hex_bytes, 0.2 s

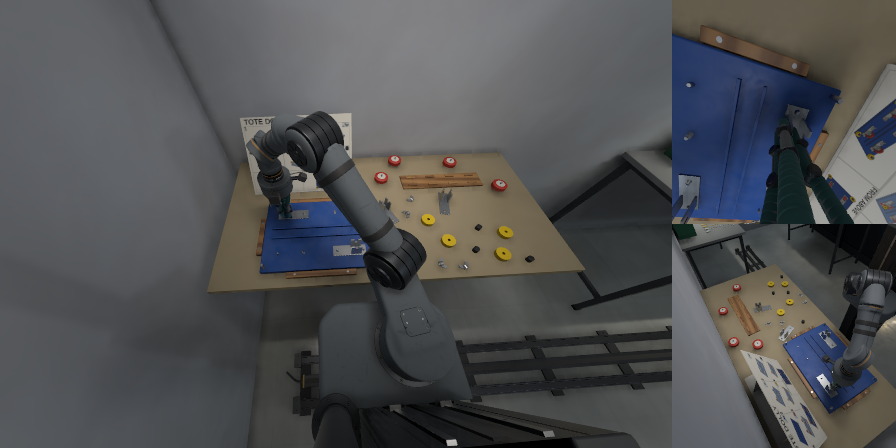R -190 678 511, 0 100 2, -89 0 45, 9. Base. Camera 734, 0 83 56, 100 0 0

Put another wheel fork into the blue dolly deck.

8037FB81F800800800FFF800800800
